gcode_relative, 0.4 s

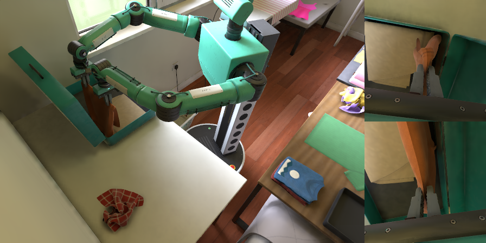R 782 -217 1029, 7 3 -100, 90 43 7, 7. L 696 -46 1027, 6 3 -100, 91 42 6, 7. Base. Camera 690 845 1896, -27 -58 -77, -93 37 5

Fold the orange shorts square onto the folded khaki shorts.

T1 G91 G1 X-40.8 Y-19.3 Z-18.2 A-0.2 B0.3 C0.0 S5.5
T2 G91 G1 X-40.9 Y-19.1 Z-17.6 A-0.3 B0.3 C0.0 S5.3
